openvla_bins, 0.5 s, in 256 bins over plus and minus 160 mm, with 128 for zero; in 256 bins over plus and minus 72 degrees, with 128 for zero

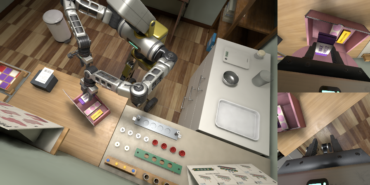R -362 -168 1063, -23 56 80, -71 -65 26, 43. L -325 24 994, -34 63 70, 70 66 -26, 47. Base. Camera 1057, 6 -42 -91

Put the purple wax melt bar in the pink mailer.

122 111 135 129 128 128 101 116 128 139 128 128 128 100 128 128 128
